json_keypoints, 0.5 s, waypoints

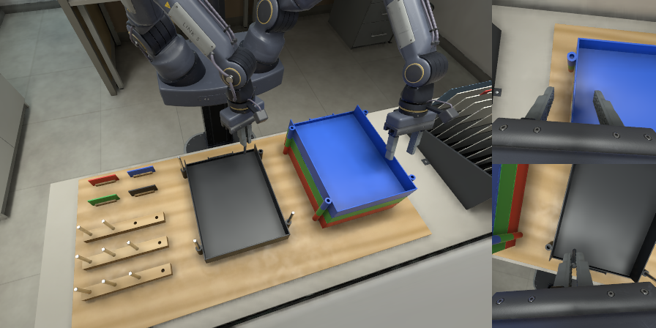R 438 -11 160, 16 6 -99, 36 -93 1, 6. L 599 393 171, 42 0 -91, 1 -100 0, 60. Base. Camera 861 -148 749, -50 17 -85, 28 96 3
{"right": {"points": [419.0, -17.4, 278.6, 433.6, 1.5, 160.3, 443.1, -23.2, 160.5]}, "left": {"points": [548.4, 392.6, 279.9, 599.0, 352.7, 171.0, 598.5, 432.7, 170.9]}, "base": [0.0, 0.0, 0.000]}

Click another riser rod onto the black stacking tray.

{"right": {"points": [401.5, 41.7, 253.5, 415.6, 59.6, 135.3, 424.1, 40.9, 135.2]}, "left": {"points": [548.3, 392.8, 279.9, 598.9, 352.8, 171.1, 598.4, 432.8, 170.9]}, "base": [0.1, 0.1, 0.000]}
